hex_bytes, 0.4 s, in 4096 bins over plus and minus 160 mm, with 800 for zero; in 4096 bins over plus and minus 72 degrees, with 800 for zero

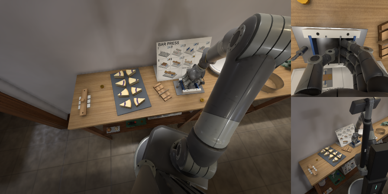R 337 704 494, -12 99 0, -99 -12 -10, 2, tips 0 -14 176, 30 11 178, 0 11 178, -30 11 178. Base. Camera 755, 0 88 47, 100 0 0

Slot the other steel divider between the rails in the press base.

80E861552800800800EEB8007DE803800820802800820802800820802800800800
